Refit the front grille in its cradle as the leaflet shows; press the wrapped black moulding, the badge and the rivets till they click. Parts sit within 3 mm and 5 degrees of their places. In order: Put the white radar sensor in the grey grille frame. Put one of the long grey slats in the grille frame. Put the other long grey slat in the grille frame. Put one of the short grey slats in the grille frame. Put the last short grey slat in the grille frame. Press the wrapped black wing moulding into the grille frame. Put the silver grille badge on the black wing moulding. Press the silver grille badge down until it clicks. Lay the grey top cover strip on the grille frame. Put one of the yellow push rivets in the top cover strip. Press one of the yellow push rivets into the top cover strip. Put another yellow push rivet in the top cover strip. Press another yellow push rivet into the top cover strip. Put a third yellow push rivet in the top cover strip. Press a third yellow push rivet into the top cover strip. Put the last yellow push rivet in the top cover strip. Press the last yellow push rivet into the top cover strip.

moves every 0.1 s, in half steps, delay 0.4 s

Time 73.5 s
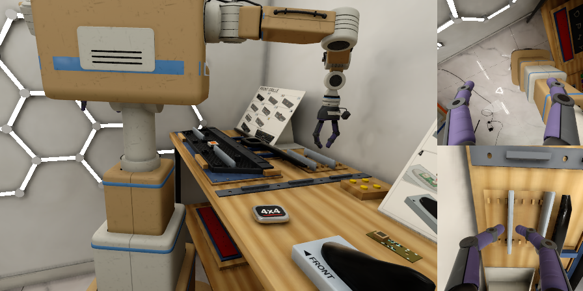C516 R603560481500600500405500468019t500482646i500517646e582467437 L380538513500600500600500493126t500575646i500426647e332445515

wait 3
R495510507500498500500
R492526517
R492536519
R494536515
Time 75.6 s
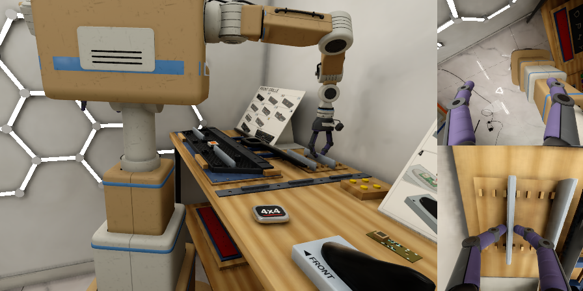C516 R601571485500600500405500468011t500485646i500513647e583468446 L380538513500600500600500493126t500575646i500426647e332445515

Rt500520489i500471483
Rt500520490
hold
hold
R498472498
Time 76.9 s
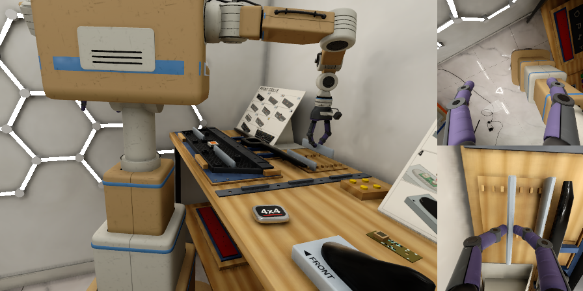C516 R595559488500600501406500467006t500488645i500510646e582466441 L380538513500600500600500493126t500575646i500426647e332445515

R392496539500496502500e496494575
R392498541e490490588
R393496545e481492599
R399496544e473494598
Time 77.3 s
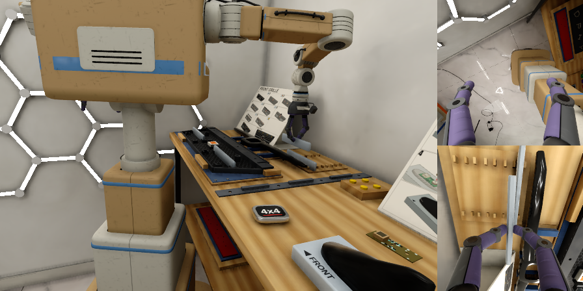C516 R577558495501600500407500464006t500488645i500510646e583466447 L380538513500600500600500493126t500575646i500426647e332445515

R397496546e462494606
R397496546
R398498548
R398496550
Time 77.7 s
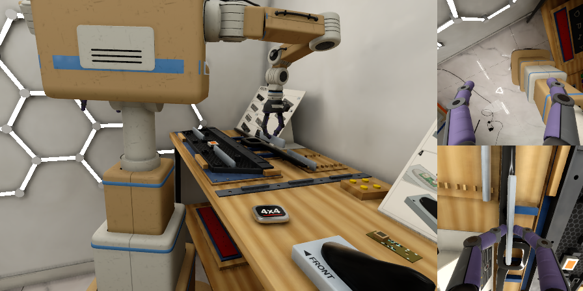C516 R555558504500600500407500462006t500488645i500510646e580465464 L380538513500600500600500493126t500575646i500426647e332444515

R398496552
R398496552
R402498552500502500500e413500576
R402496554e408500567
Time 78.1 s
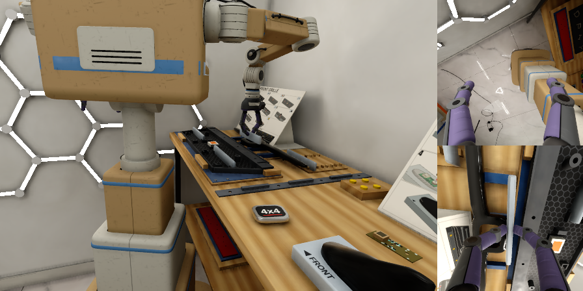C516 R534558514500600500407500462006t500488645i500510646e571464486 L380538513500600500600500493126t500575646i500426647e332444515

R404496553502502502500e409502557 Le500500502
R404494553502504502500
R403496556502504502500
R404500553503502504500
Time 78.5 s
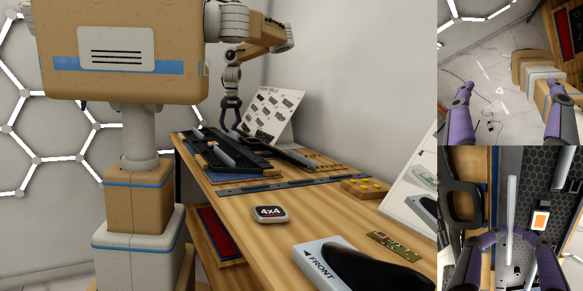C516 R512558526500600499407500463006t500488645i500510646e554465504 L380538513500600500600500493126t500575646i500426647e332445515

R405498555505502505500
R408498553505504507500
R418502547507504507500
R446514534
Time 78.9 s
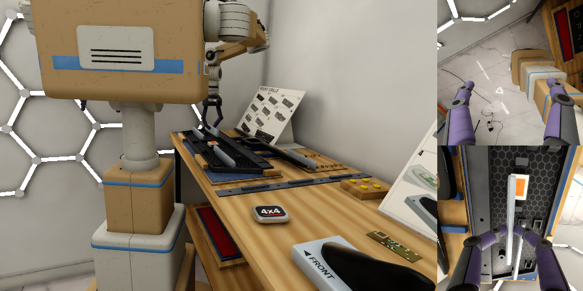C516 R492558538500600499406500465006t500488645i500510646e534465515 L380538513500600500600500493126t500575646i500426647e332444515

R474528516504500503500
R494524503
R502512498
hold
